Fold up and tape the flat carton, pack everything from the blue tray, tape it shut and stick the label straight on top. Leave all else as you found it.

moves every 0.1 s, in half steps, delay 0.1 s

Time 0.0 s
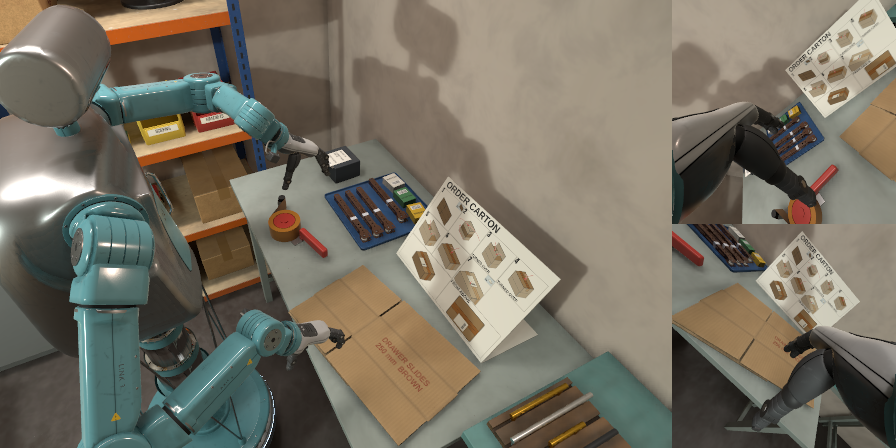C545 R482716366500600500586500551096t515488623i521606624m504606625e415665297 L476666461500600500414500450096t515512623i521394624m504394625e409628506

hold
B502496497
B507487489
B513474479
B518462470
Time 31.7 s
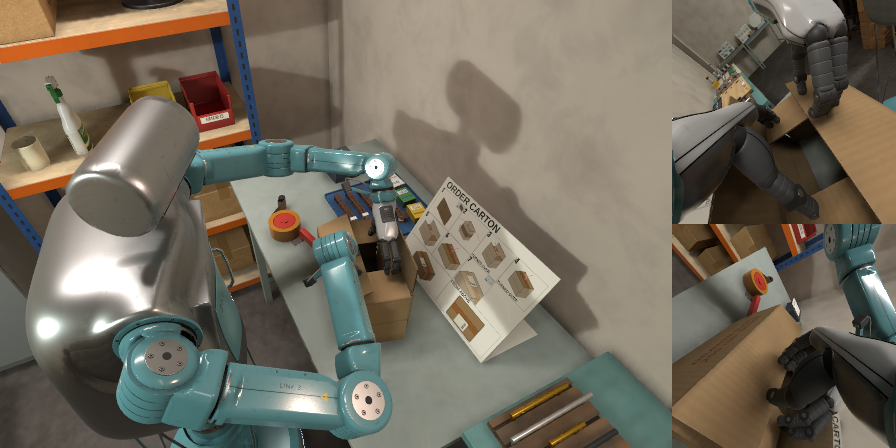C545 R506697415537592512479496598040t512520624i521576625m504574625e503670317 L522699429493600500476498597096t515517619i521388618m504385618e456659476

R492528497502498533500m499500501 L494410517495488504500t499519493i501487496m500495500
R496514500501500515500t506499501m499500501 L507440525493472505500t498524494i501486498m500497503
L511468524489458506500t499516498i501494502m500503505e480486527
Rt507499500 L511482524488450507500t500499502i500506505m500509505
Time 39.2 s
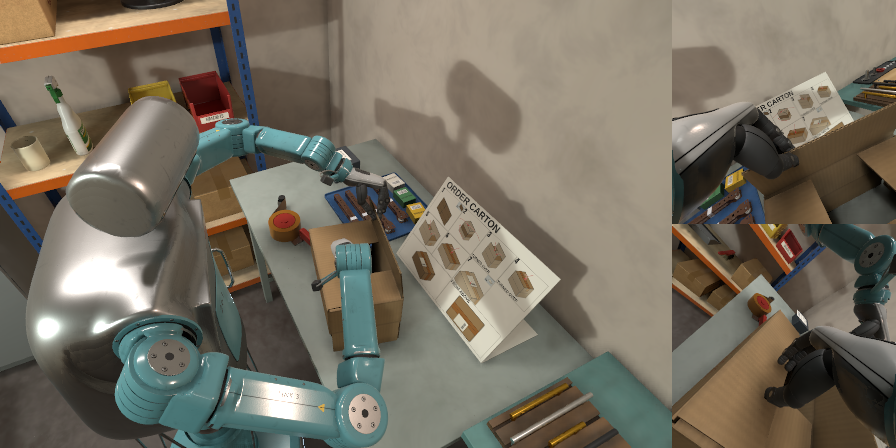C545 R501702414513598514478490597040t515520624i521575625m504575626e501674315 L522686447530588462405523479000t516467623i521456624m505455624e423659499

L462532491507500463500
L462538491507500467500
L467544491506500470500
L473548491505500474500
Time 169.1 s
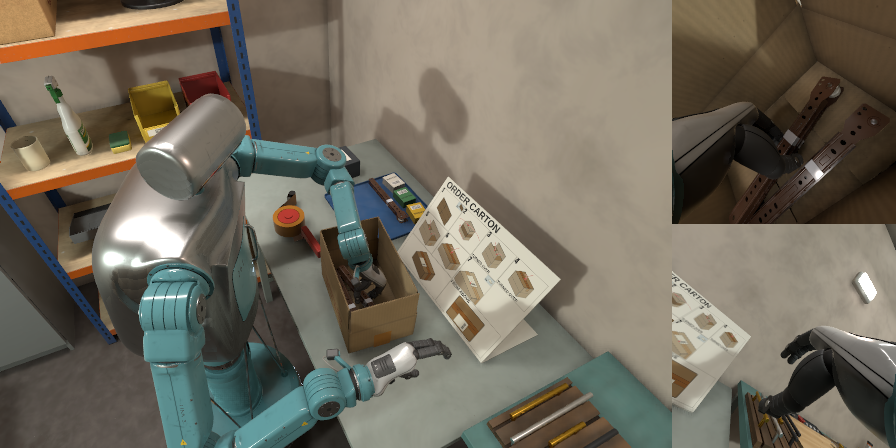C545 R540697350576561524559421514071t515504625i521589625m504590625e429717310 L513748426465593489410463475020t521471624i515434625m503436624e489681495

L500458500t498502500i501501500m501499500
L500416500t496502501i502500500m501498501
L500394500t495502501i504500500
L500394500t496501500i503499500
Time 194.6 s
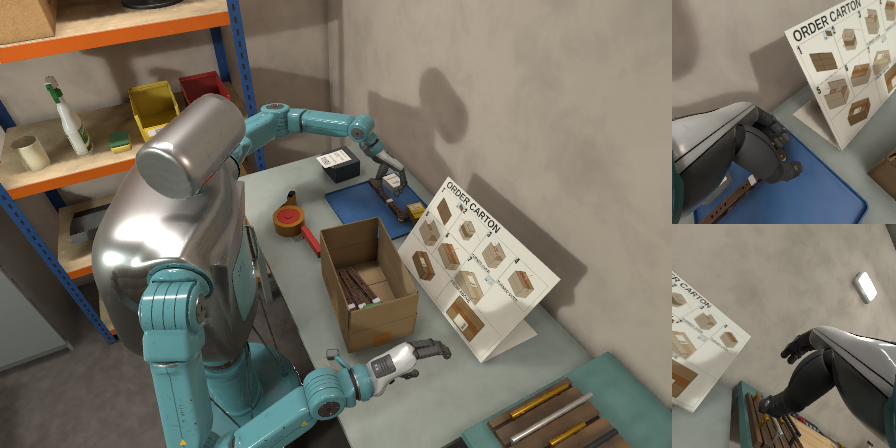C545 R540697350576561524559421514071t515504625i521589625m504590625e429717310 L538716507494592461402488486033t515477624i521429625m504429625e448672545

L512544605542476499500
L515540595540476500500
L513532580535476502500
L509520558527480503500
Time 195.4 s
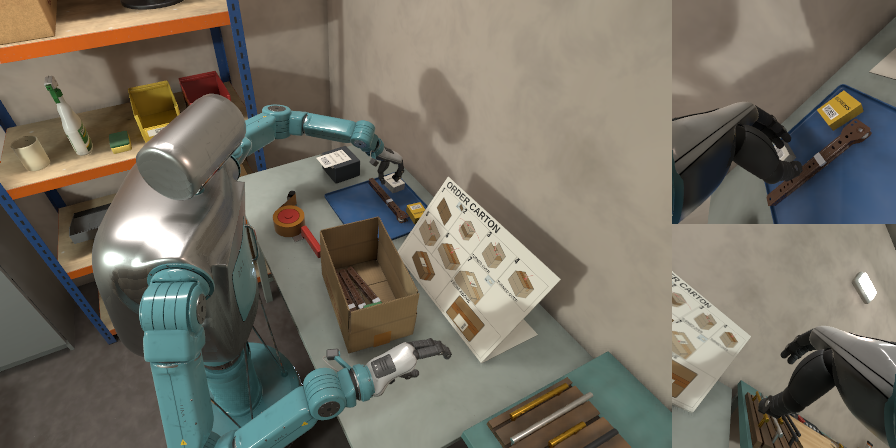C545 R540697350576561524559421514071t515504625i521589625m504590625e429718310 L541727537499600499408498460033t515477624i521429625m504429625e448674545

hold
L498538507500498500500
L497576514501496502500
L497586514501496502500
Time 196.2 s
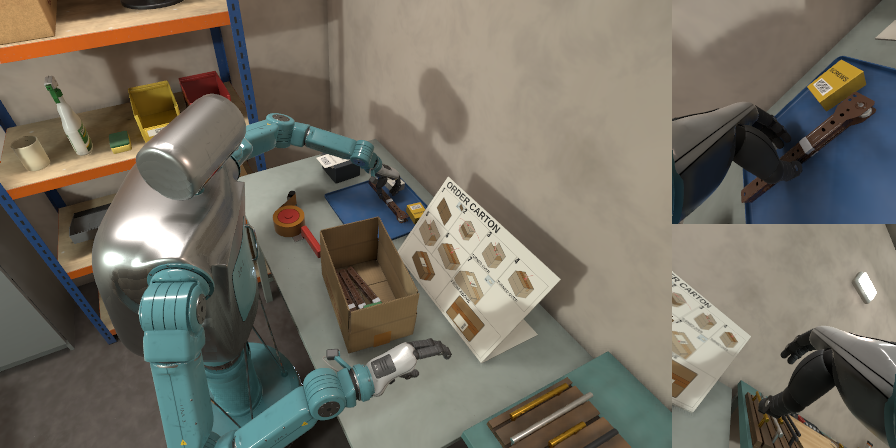C545 R540697350576561524559421514071t515504625i521589625m504590625e429718310 L541747539498600499410498457033t515477624i521429625m504429625e449680542

L500512500
hold
Lt500499500i500502500m500502500
Lt500496500i500504500m500504500
Li500504500
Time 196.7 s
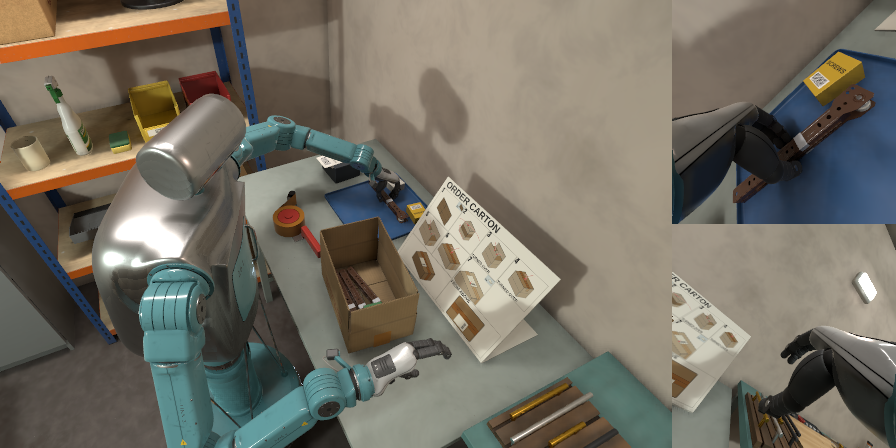C545 R540697350576561524559421514071t515504625i521589625m504590625e429718310 L541750539498600499410498457032t515477624i521430625m504430625e450682542

Lt500501500i500504500m500504500
Lt500502500i500504500m500504500
Li500504500m500504500
Li500504500m500504500
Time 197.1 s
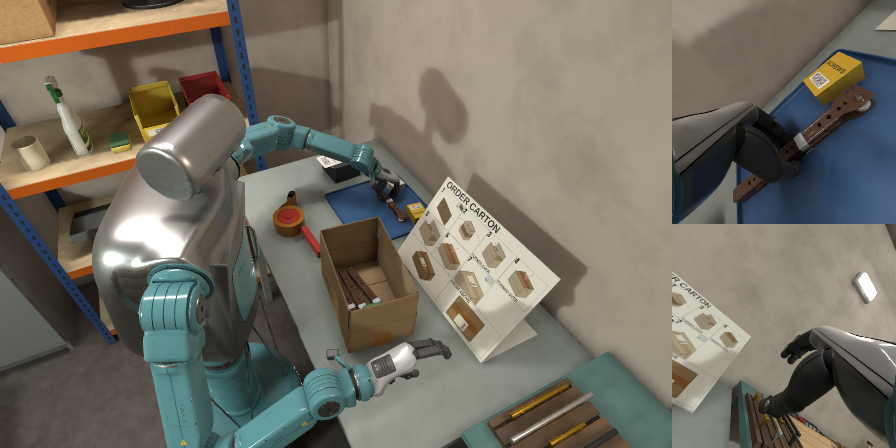C545 R540697350576561524559421514071t515504625i521589625m504590625e429718310 L541750539498600499410498457027t515477624i521435625m504435625e449682542

Li500505500m500504500
Li500505500m500504500
Lt500496500i500502500m500501500
Lt501481496i499510496m500504498
Lt503468489i499519491m500509495
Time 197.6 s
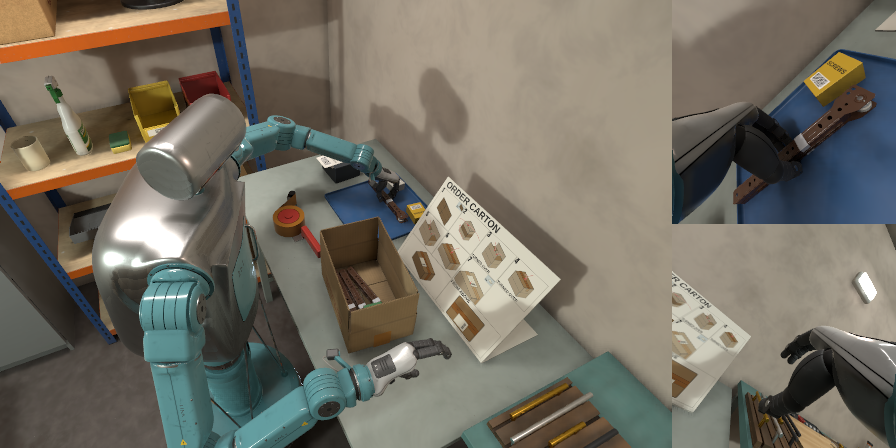C545 R540697350576561524559421514071t515504625i521589625m504590625e429718310 L541750539498600499410498457023t515478624i521439626m504439625e450682542

Lt504462484i499524488m501512494
Li499523489
Lt504462484i499525488m501513494
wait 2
L500462500
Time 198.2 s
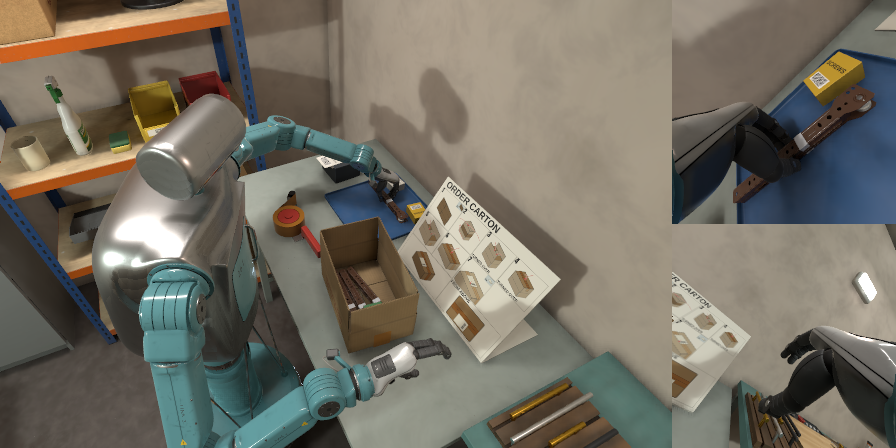C545 R540697350576561524559421514071t515504625i521589625m504590625e429718310 L541750539498600499410498457019t515474624i521440625m505440624e449682542

L500426496e494466513
L503408475494504500500e496464512
L504414447484508502500e503470507
L503422428479510506500
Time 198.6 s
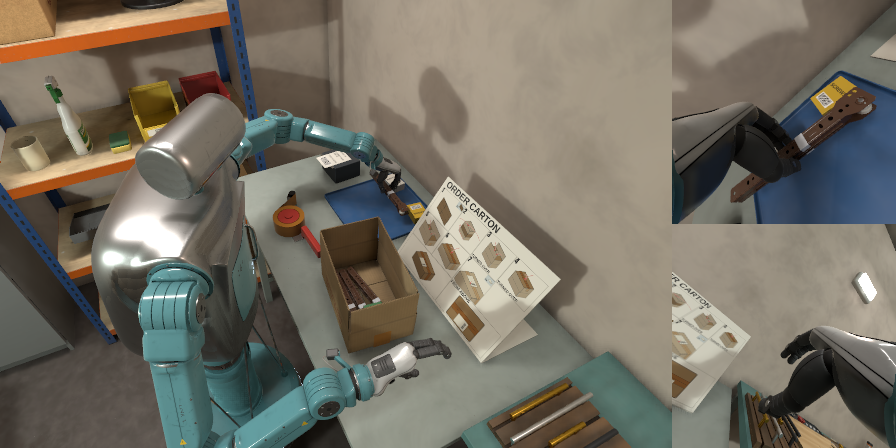C545 R540697350576561524559420514071t515504625i521589625m504590625e429717310 L541736535498600496409497459019t515474624i521440625m505440624e449677544

L501426418477512507500
L498434409476512509500
L495438408476512511500
L492438407479512512500
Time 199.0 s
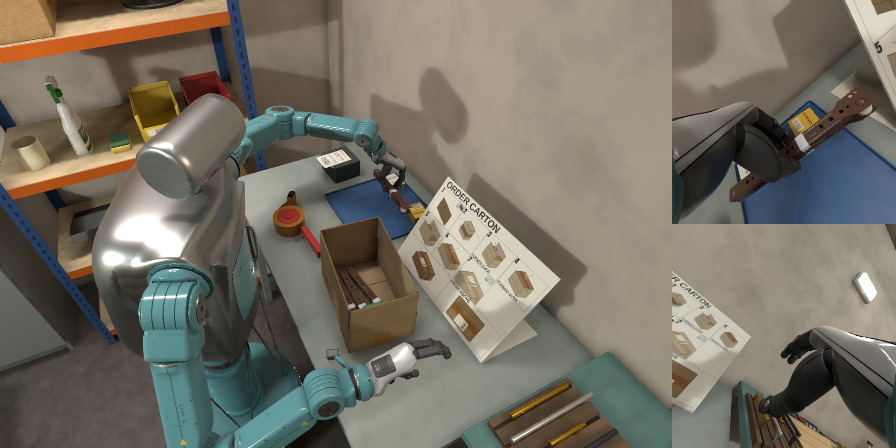C545 R540697350576561524559421514071t515504625i521589625m504590625e429717310 L540721517492598480406485468019t515474624i521440625m505440624e451674543

L490440405482512513500
L487440404482512515500
L486440407484512515500
L482440408488512513500e542484475
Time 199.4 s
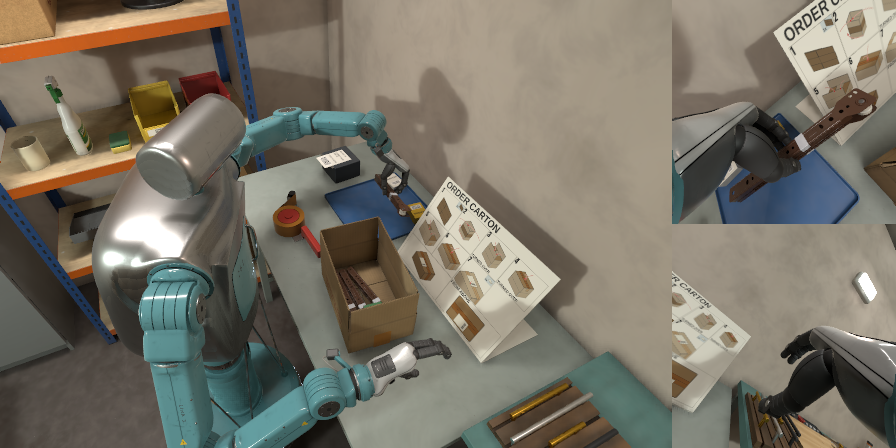C545 R540697350576561524559421514071t515504625i521589625m504590625e429717310 L538709497480593469406473479019t515474624i521440625m505440624e459672539

L475442407490510514500e541480474
L471446406493508515500
L468448405495508515500
L466452406496508512500
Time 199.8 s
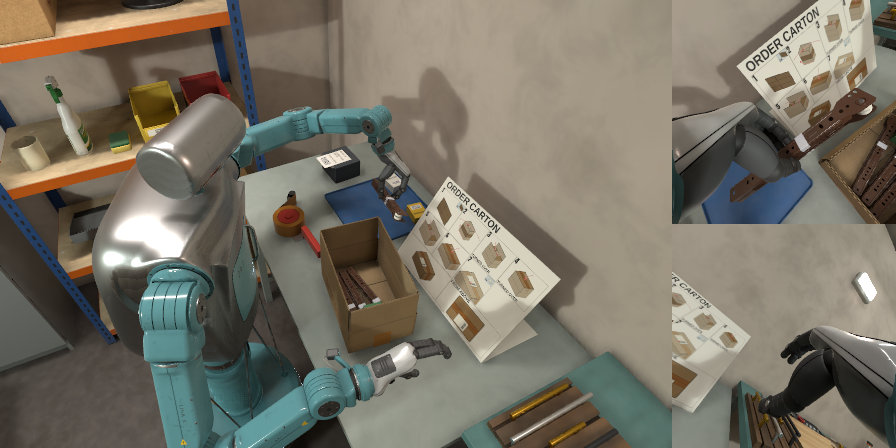C545 R540697350576561524559420514071t515504625i521589625m504590625e429717310 L532697477468588465408462487019t515474624i521440625m505440624e468669534

L464456405497508510500
L459458404497506510500
L457462403499506509500
L454470400503504507500
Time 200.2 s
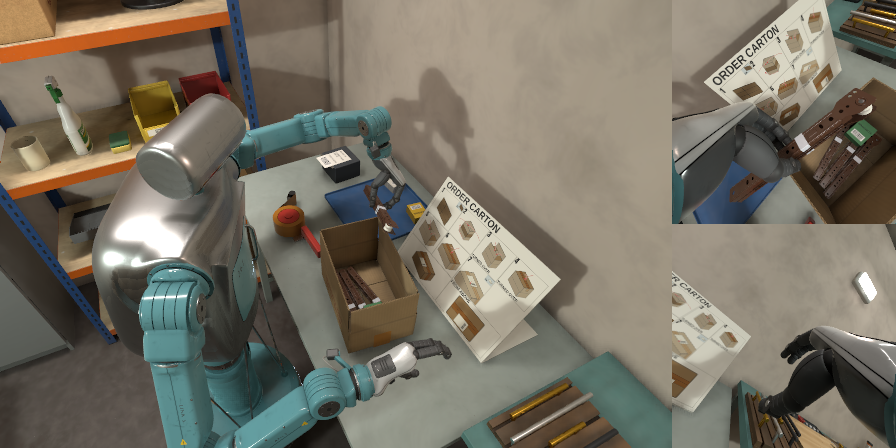C545 R540697350576561524559421514071t515504625i521589625m504590625e429717310 L524688457460585465411455492019t515474624i521440625m505440624e477667525

L451482399505504509500e543476439
L449498400513500512500e542458435
L448514402521498516500e540442425
L451530410529494515500t506462483i499524489m500513495e537440411
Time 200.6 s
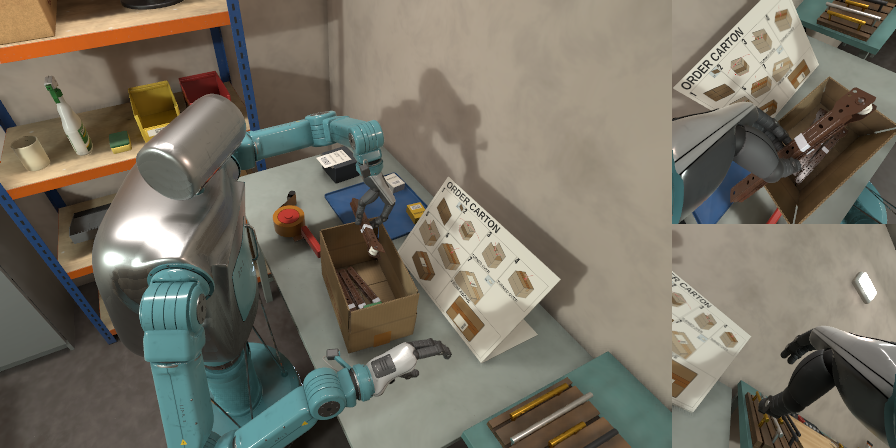C545 R540697350576561524559421514071t515504625i521589625m504590625e429718310 L513685436454584472414449490019t515474624i521440625m505440624e486661512

L456544423532492511500e528442410
L472566455524494506500e515470445
L491584486e505512485
L501592502t502463484i500527487e501542508
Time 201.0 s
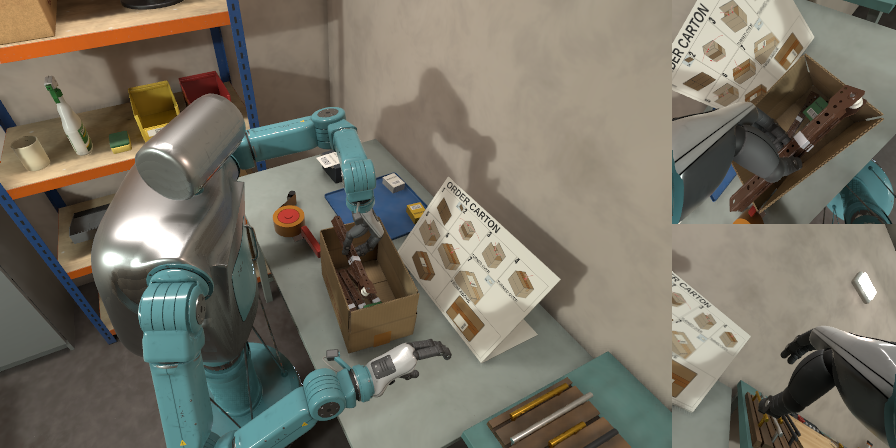C545 R540697349576561524559421514071t515504625i521589625m504590625e429717310 L505697423448585486419447477018t518473624i520439625m504440625e492650495

L501592502e499550509
L500594500e500552504
L500592500e497560503
L501592502
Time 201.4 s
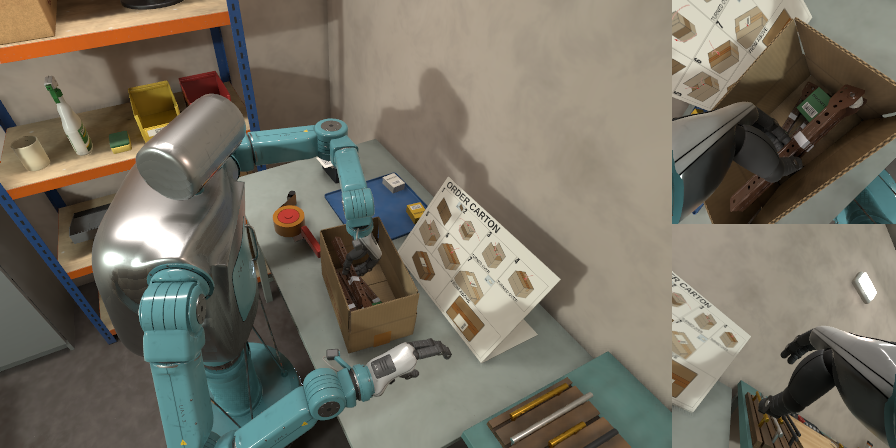C545 R540697350576561524559421514071t515504625i521589625m504590625e429717310 L505717423448584486419446477018t518473624i520439625m504440625e492660496

L500590500t500463484
L500582500
L500568500
L500552500
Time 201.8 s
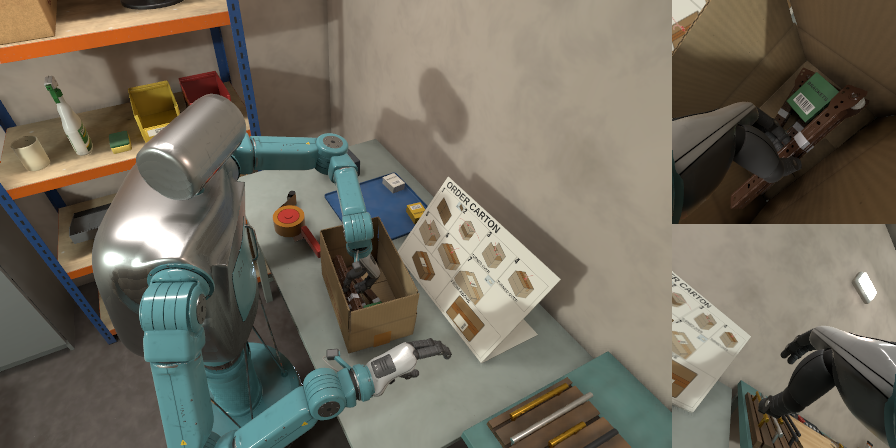C545 R540697350576561524559421514071t515504625i521589625m504590625e429718310 L505735424448584486419446477019t516473624i521439625m504440625e491672495

L500540500
L500522500
hold
hold
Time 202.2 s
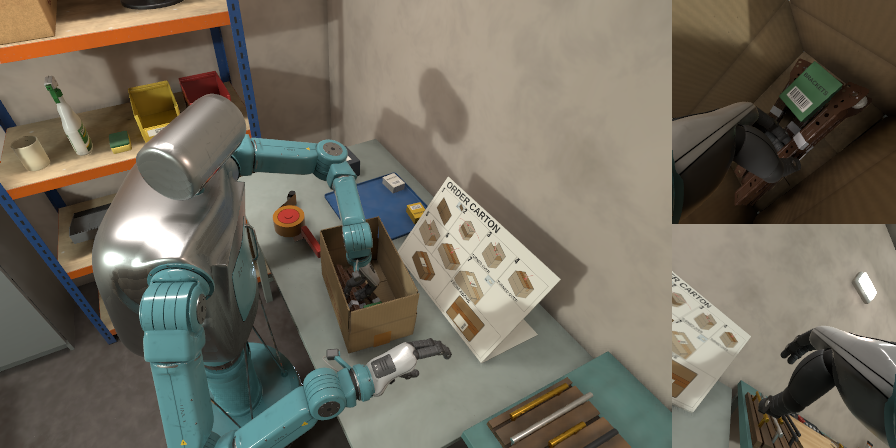C545 R540697350576561524559420514071t515504625i521589625m504590625e429718310 L505742424449585486419447477019t515473624i521439625m504439626e490677495

L500502500t501472490i499520491m501510495
Lt500490498i500507498m500504499
Lt500501500i500499500m500499500
Li501498500m500498500
Lt500500499i500498500m500497500
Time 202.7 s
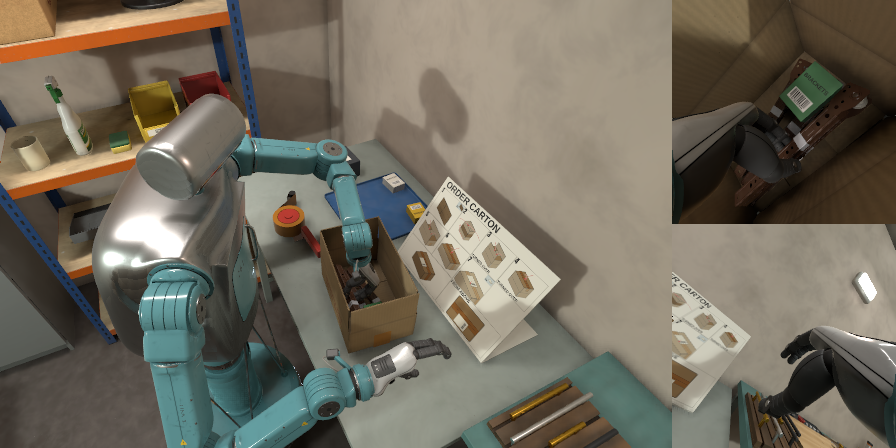C545 R540697350576561524559421514071t515504625i521589625m504590625e429718310 L505742424449585486418447477021t515476624i520439625m504439626e490677495

Lt500501499i500497500m500496500
L500494500t500501499i500496500m500495500
L500462500i500496500m500494501
L500428500t500499500i500497500e507458506
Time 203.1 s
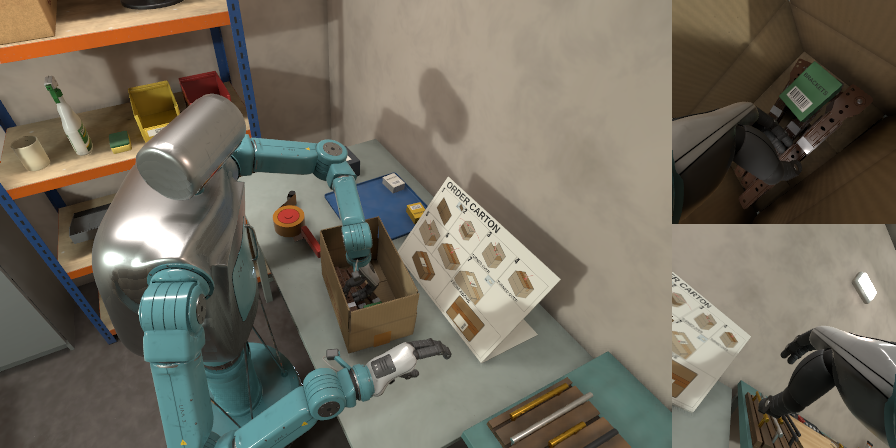C545 R540697350576561524559421514071t515504625i521589625m504590625e429718310 L505742423449585486419447477025t515477623i520436625m504437625e490676495

L500408500t500497501m500498500e508446505
L500406500i501499500
L502406499t500497501
L500406500
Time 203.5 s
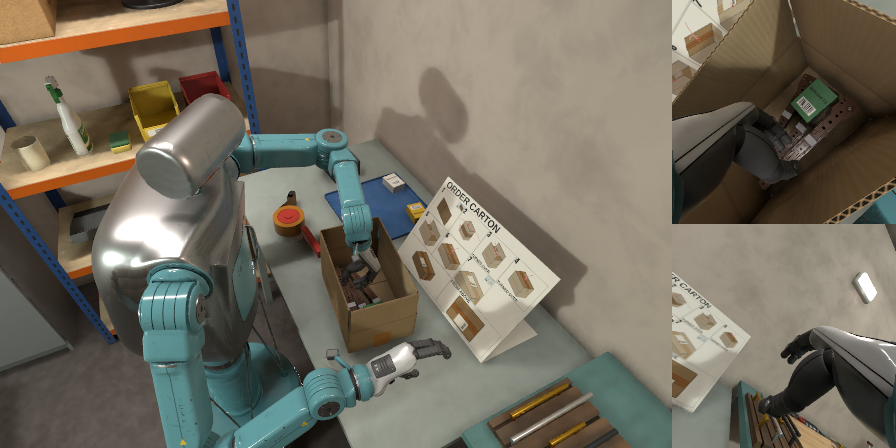C545 R540697350576561524559420514071t515504625i521589625m504590625e429717310 L505725423449585486418447477027t515475624i521433625m504433625e492667496

L500406500
L501408502499500503500t500503500i500497500m500497500
L505414507491504505500t500509500i500491500m500491500
L513422517481506512500t500514500i500486500m500486500e491474531
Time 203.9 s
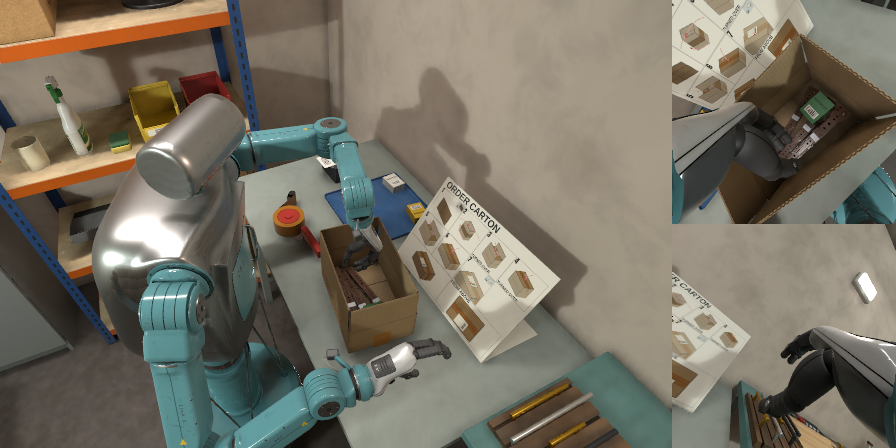C545 R540697350576561524559420514071t515504625i521589625m504590625e429717310 L505705424449584485419446477027t515474624i521432625m504432625e492658496

L524430536466512517500t500517500i500483500m500484500
L534440556451518517500t500514500i500486500m500486500
L541462579445522508500
L543482597447524496500
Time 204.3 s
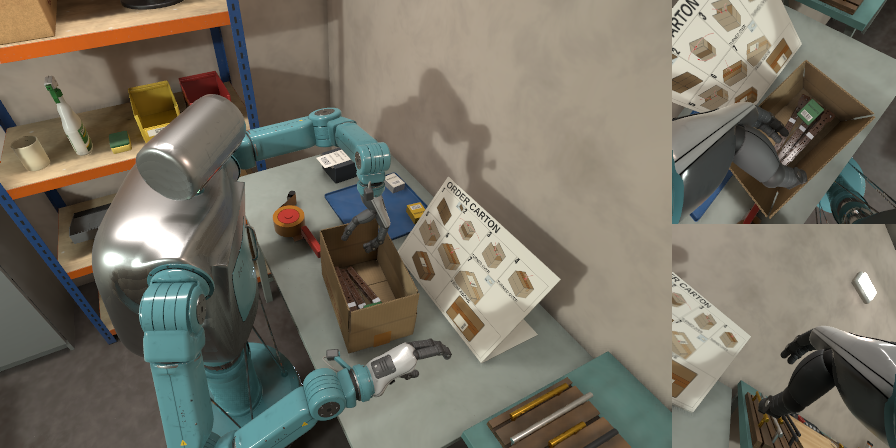C545 R540697350576561524559420514071t515504625i521589625m504590625e429718310 L509690430439574472423436498062t515492625i521414625m504414625e488656507

L543502608456522485500
L543516612467518474500
L543528612479512467500
L542536610492506462500e437516560
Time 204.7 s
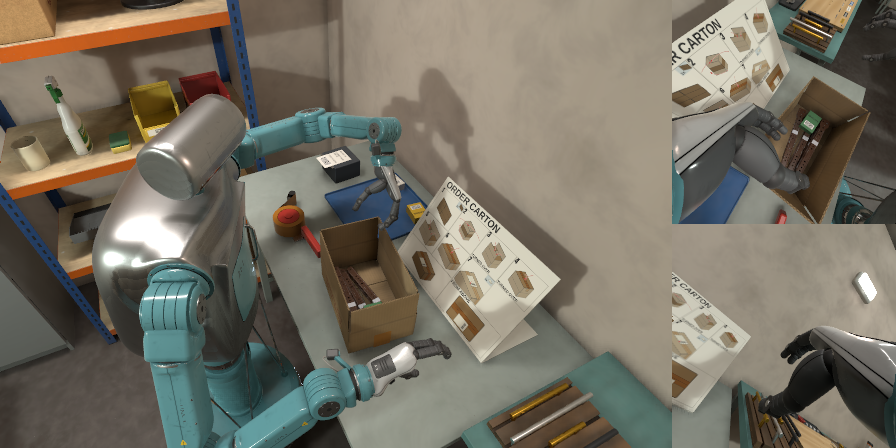C545 R540697350576561524559420514071t515504625i521589625m504590625e429718310 L518689451440568458420448530070t515495625i521411625m504410625e476666526

L543540608505500462500e442506550
L543544603514494463500e449504541
L546546598521490466500e458504531
L549550595528488468500e470502522
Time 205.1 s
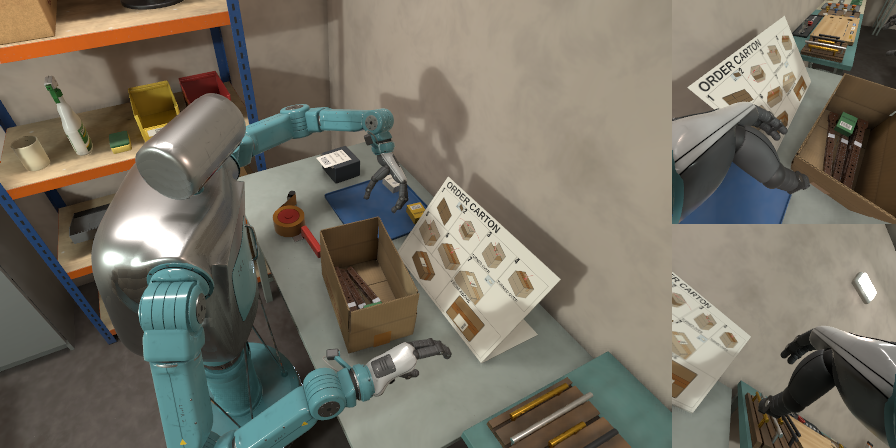C545 R540697350576561524559420514071t515504625i521589625m504590625e429717310 L528697474460582459409471530070t515495625i521411625m504410625e464668537

L556550590532484473500
L560552586536482478500
L569554581537478484500
L576552576534474489500
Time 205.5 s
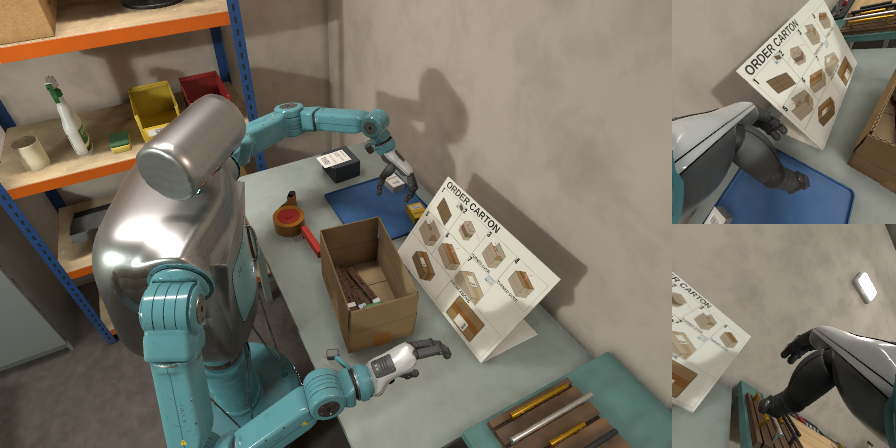C545 R540697350576561524559421514071t515504625i521589625m504590625e429718310 L540708494481595476402485515070t515495625i521411625m504410625e460669539

L581552572528466496500
L583550567522462500500
L575546557515460505500
L558540546511464507500
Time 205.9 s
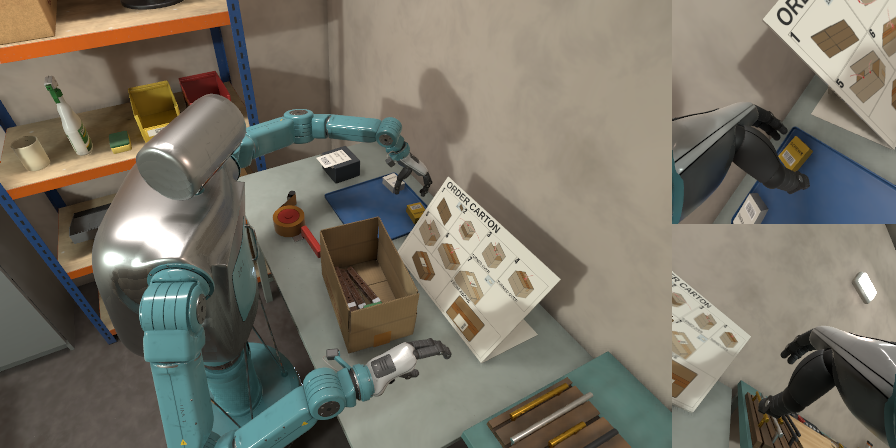C545 R540697350576561524559421514071t515504625i521589625m504590625e429718310 L557719511488599492401487491070t515495625i521411625m504410625e469672532

L537528529508474503500
L521514516505484502500
L510504505
hold
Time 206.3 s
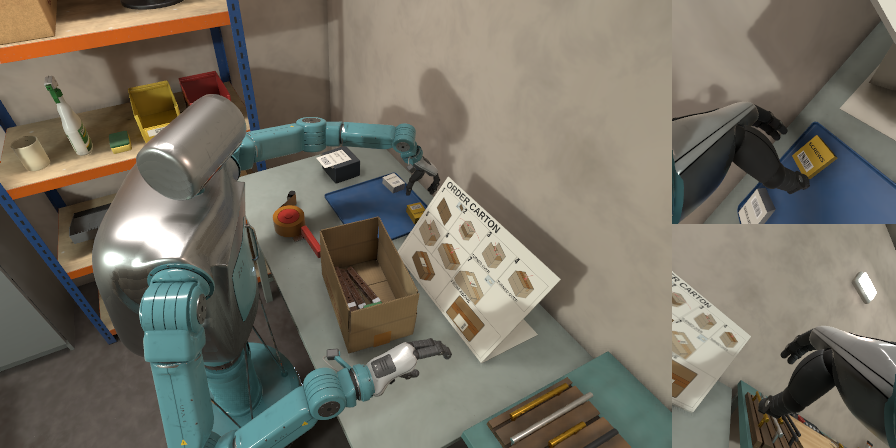C545 R540697350576561524559421514071t515504625i521589625m504590625e429718310 L565726518485599495406484471070t515495625i521411625m504410625e477673523

hold
hold
L500502500
L499516498
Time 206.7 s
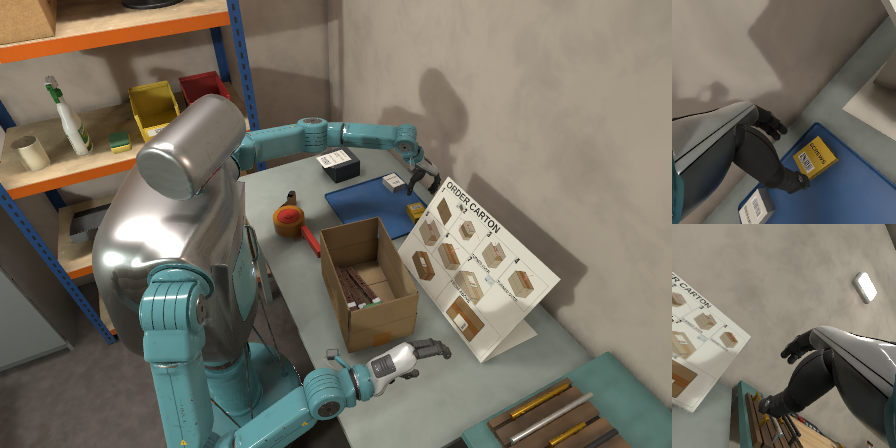C545 R540697350576561524559421514071t515504625i521589625m504590625e429718310 L566726518485599495406484470070t515495625i521411625m504410625e478672522

L500544496
L501564491
L501568491499502498500e501524487
L499560492e500520489
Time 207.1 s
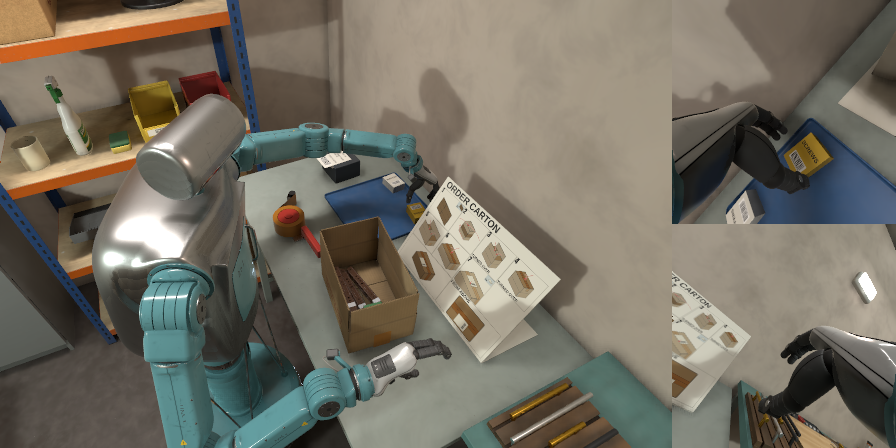C545 R540697350576561524559421514071t515504625i521589625m504590625e429718310 L566735517485599495406484470070t515495625i521411625m504410625e478676521

L499550496
L499542498
L502540499
L500530500
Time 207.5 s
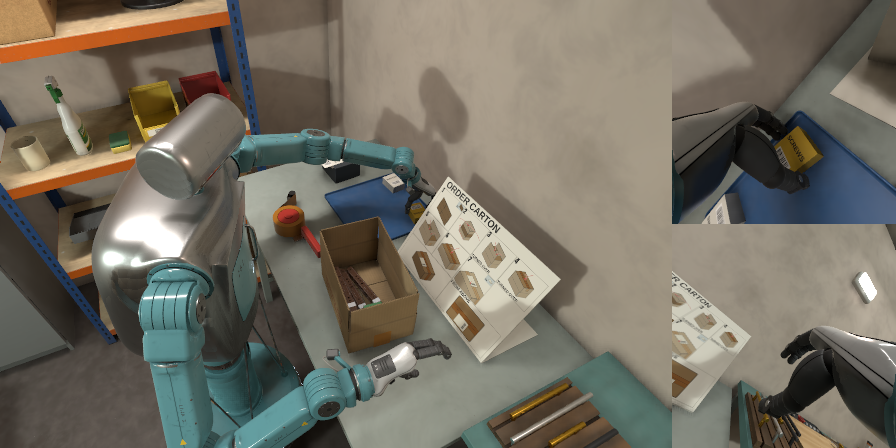C545 R540697350576561524559421514071t515504625i521589625m504590625e429717310 L566746516485599495406485471070t515495625i521411625m504410625e478680518

hold
hold
hold
Lt500495500i500506500m500506500
L500502500t500489500i500511500m500511500
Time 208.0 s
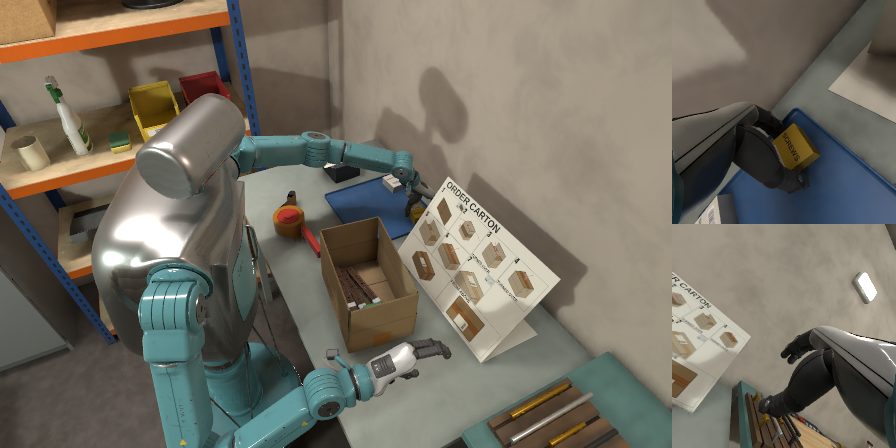C545 R540697350576561524559420514071t515504625i521589625m504590625e429717310 L566748516486599495405485471070t515495625i521411625m504410625e479682517

Lt500489500i500512500m500512500
Lt500489500i500512500m500512500
L500500500t500499500m500508500
Lt500487498i499508499m501503499
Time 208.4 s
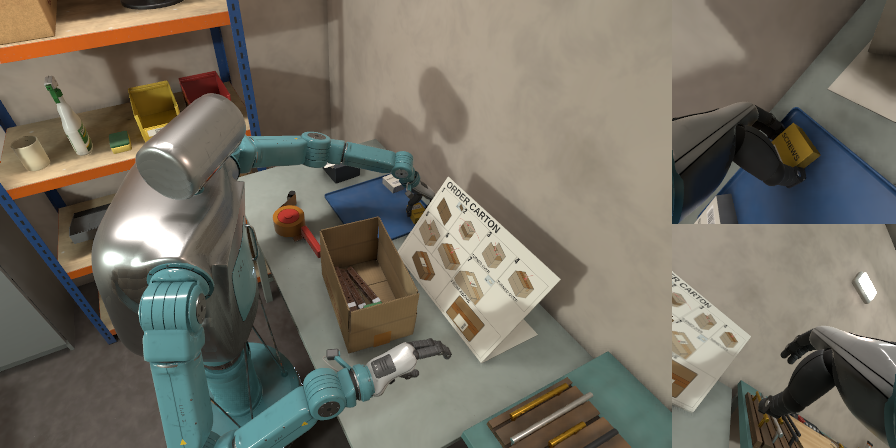C545 R540697350576561524559421514071t515504625i521589625m504590625e429717310 L566749516486599495405485471049t515486625i521422626m504422626e479682517

Lt502470493i499515496m501506497
Lt503458488i499522494m501509497
Lm500511497
Lt504460487i499528493m500516496
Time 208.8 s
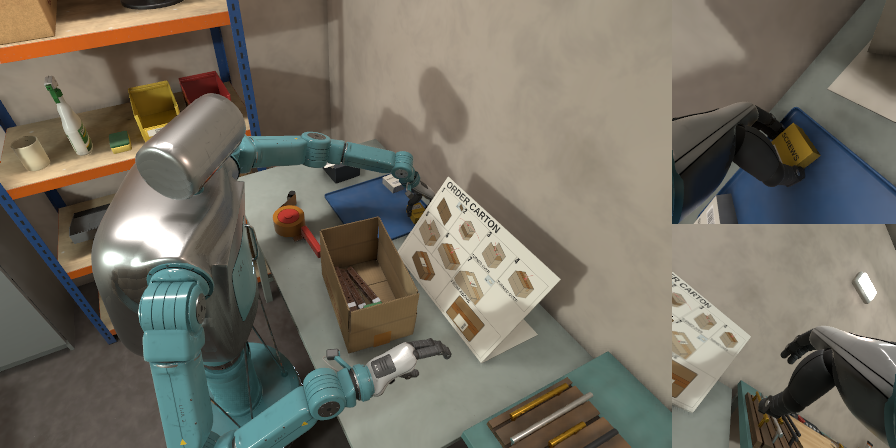C545 R540697350576561524559421514071t515504625i521589625m504590625e429717310 L566749516486599495405485471047t515484624i521423625m504422625e479682517

hold
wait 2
L501462502
L499424498
L488404479497500499500
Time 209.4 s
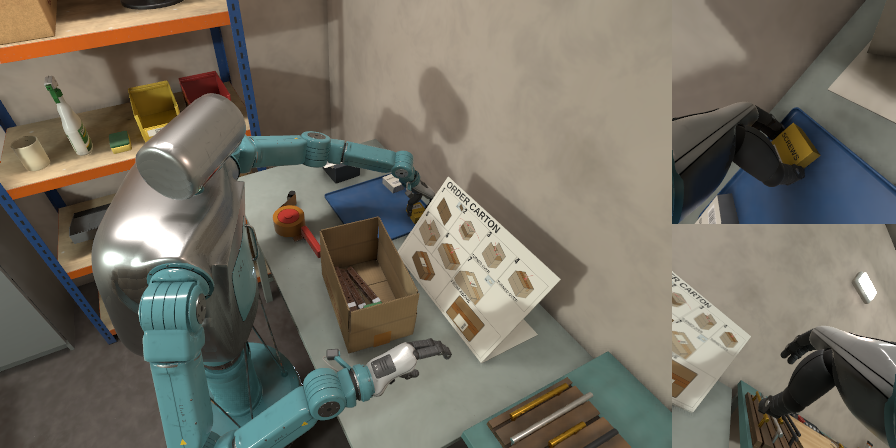C545 R541697350576561524559421514071t515504625i521589625m504590625e429717310 L566746516485599495405485471046t515484624i521423626m504423625e478681518

L474406459494500500500
L462412444492500501500e477466541
L454418434492500501500
L449424427490500502500
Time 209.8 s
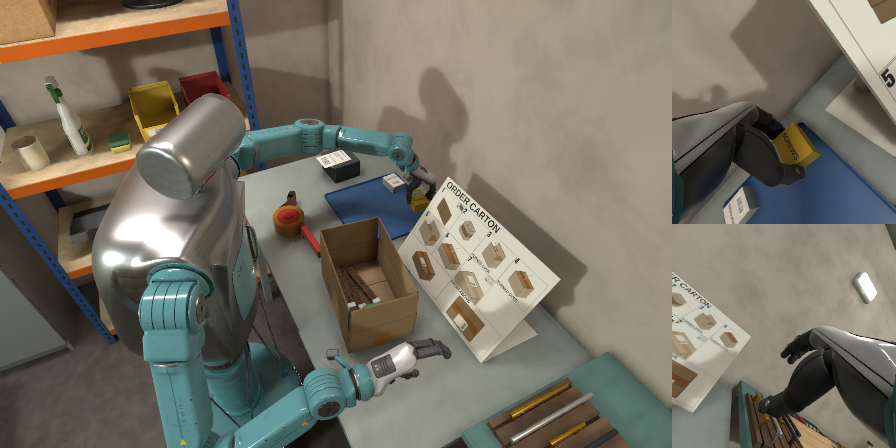C545 R540697350576561524559421514071t515504625i521589625m504590625e429717310 L561727509486599492405485471046t515484624i521423626m504423625e474674526

L452426424489500500500
L454430419489502500500
L457434414489502500500
L458438411489502500500
